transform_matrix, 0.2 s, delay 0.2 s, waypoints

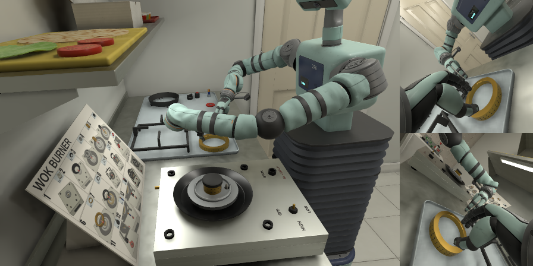R 447 -42 79, 21 27 -94, 58 74 34, 31, tips 12 18 105, 20 60 105, 6 61 106. L 518 50 78, -21 -27 -94, 58 74 -34, 30, tips 12 -18 104, 20 -60 106, 6 -61 105. Base. Camera 606 900 537, -7 -88 -47, -99 10 -4
right matrix: -0.790 0.576 0.212 0.447 0.614 0.743 0.267 -0.042 -0.004 0.341 -0.940 0.079; gripper: 0.031; thumb: 0.012 0.018 0.105; index: 0.020 0.060 0.105; middle: 0.006 0.061 0.106
left matrix: -0.787 0.580 -0.210 0.518 0.617 0.741 -0.266 0.050 0.002 -0.339 -0.941 0.078; gripper: 0.030; thumb: 0.012 -0.018 0.104; index: 0.020 -0.060 0.106; middle: 0.006 -0.061 0.105
base: 0.000 0.000 0.000

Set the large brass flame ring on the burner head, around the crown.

right matrix: -0.788 0.578 0.210 0.445 0.615 0.742 0.266 -0.043 -0.002 0.339 -0.941 0.041; thumb: 0.012 0.018 0.104; index: 0.020 0.061 0.105; middle: 0.006 0.062 0.106
left matrix: -0.790 0.576 -0.209 0.516 0.613 0.742 -0.271 0.049 -0.001 -0.342 -0.940 0.041; index: 0.020 -0.061 0.106
base: 0.000 0.001 0.000
